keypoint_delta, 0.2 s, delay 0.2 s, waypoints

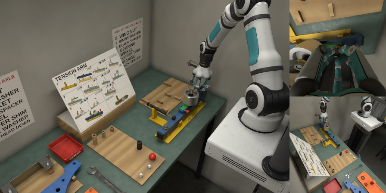R 333 817 1145, -4 100 -4, 98 4 -19, 18, tips 0 -17 147, 17 -5 147, 10 13 146, -9 15 147, -19 -5 148. Base. Camera 953, 1 61 79, 100 -2 0

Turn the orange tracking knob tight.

R499506498515502528484497470t500500500i500500500m499502501r496501502l501496500 B500500500
